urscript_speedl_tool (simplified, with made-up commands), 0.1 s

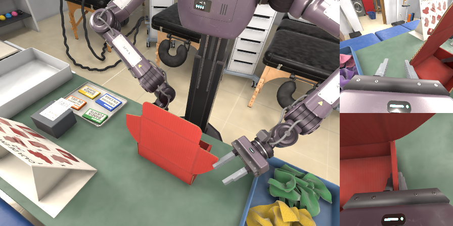R -42 706 519, -26 88 -41, -85 0 53, 9. L 189 566 303, -82 45 -36, -37 7 93, 44. Base. Camera 1508, 4 72 69, 100 -6 0

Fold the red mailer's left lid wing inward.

right: speedl(in_tool([0.000, 0.000, 0.000, 0.00, 0.00, 0.00]), a=5)
right: rq_move(255)
left: speedl(in_tool([-0.005, 0.071, 0.002, -0.53, 0.04, 0.40]), a=5)
left: rq_move(151)
set_base([0.000, 0.000, 0.00])
